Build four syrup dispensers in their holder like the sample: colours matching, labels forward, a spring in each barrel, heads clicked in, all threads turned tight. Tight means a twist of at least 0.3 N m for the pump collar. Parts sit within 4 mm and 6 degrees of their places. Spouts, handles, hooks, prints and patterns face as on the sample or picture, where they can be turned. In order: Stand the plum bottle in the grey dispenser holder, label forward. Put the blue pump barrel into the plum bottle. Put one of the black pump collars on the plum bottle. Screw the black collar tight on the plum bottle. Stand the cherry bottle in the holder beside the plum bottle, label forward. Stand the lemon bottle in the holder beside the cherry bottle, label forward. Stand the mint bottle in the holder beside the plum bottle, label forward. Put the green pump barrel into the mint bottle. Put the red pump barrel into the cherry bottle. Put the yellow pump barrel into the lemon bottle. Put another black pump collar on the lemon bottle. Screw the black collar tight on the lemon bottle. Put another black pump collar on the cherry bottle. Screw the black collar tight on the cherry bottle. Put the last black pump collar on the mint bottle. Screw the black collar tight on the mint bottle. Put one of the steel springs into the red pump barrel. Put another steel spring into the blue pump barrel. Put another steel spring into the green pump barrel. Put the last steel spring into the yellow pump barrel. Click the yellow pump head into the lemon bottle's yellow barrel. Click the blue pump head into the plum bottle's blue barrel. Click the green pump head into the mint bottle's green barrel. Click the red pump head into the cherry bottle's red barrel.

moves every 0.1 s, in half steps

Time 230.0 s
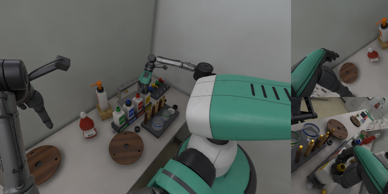C544 R509660430499600501458500409030t513524624i525569625m506570625r490542556l478541551e593612422 L426588313501600500575500433096t515512623i521394624m504394625r487393622l472396602e456607250

R500500500500522500500
R500500500500526500500
R500500502500524500500
R500500502500518500500t511543480
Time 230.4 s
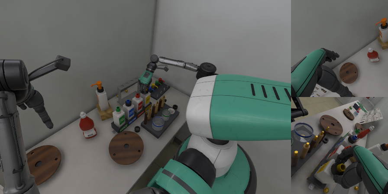C544 R510660430499600501444500417030t512524624i525568625m506570625r490543556l478542551e597612423 L426588313501600500575500433096t515512623i521394624m504394625r487393622l472396602e456607250

R500500500500510500500
hold
R500498500500502500500
hold
hold
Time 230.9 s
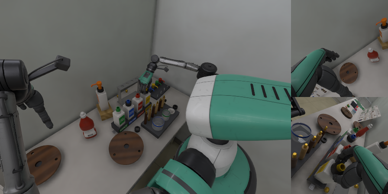C544 R509660430499600501442500419030t514524624i525569625m506570625r490543556l478542551e598612423 L426588313501600500575500433096t515512623i521394624m504394625r487393622l472396602e456607250

R500500500500508500500t510543480i496478492
R500500500500514500500e514492499
R500500500500516500500
R500498500500516502500
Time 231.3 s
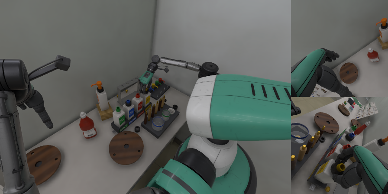C544 R509660430500600501436500423030t514524624i525569625m506569625r490543556l478542551e600611423 L426588313501600500575500433096t515512623i521394624m504394625r487393622l472396602e457607250

R500498500500512502500
hold
hold
R500500502500508500500
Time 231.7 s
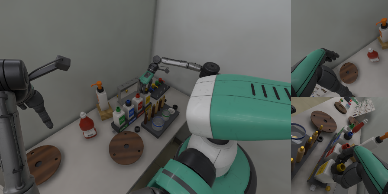C544 R509660430499600501432500426030t514524624i525569625m506570625r490543556l478542551e602611423 L426588313501600500575500433096t515512623i521394624m504394625r487393622l472396602e457607250

R500500502500514500500
R500500500500518500500t511543480i496477492
R500500500500518500500
R498498502500512500500
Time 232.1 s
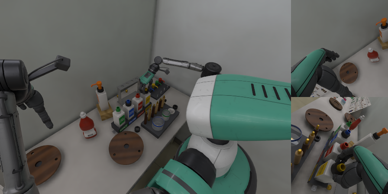C544 R510660430499600501425500434030t514524624i525568625m506570625r490543556l478542551e605611423 L426588313501600500575500433096t515512623i521394624m504394625r487393622l472396602e457607250

hold
hold
hold
R500500502500510500500
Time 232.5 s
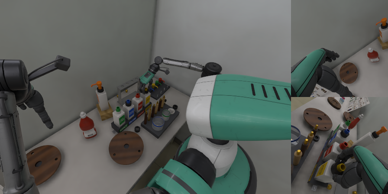C544 R509660430499600501424500435030t514524624i525568625m506570625r490543556l478542551e605611423 L426588313501600500575500433096t515512623i521394624m504394625r487393622l472396602e457607250

R500500502500516500500
R500500502500518500500
R498500502500518500500
Rt513543480
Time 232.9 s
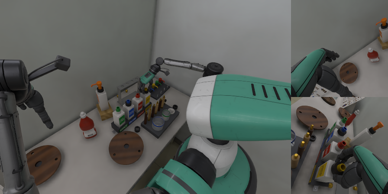C544 R510660430499600500417500444030t513524624i525568625m506570625r490543556l478542551e607611422 L426588313501600500575500433096t515512623i521394624m504394625r487393622l472396602e457607250

hold
hold
R498500502502508500500
R500500502502512500500
R500500502500514500500
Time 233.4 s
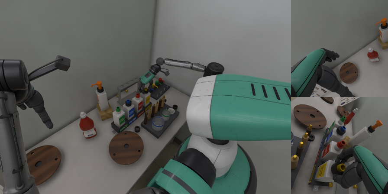C544 R510660430499600501416500446030t514524624i525568625m506570625r490543556l478542551e608611422 L426588313501600500575500433096t515512623i521394624m504394625r487393622l472396602e457607250

R498500502500512500500t514543479
hold
R498500502500506500500
hold
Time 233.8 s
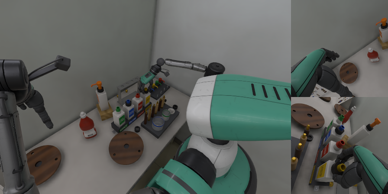C544 R509660430499600501413500450030t514524624i525568625m506570625r490543556l478542551e609611422 L426588313501600500575500433096t515512623i521394624m504394625r487393622l472396602e457607250

hold
R500500502500506500500
R500500502500508500500t515544479i495478491
R499500504500510500500
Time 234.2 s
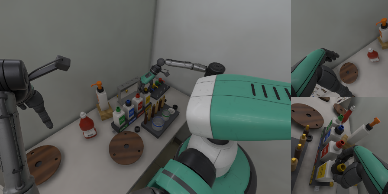C544 R510660430499600501413500452030t514524624i525568625m506570625r490543556l478542551e610611422 L426588313501600500575500433096t515512623i521394624m504394625r487393622l472396602e457607250

R499500504500512500500
hold
hold
R498500502502492500500e496490499
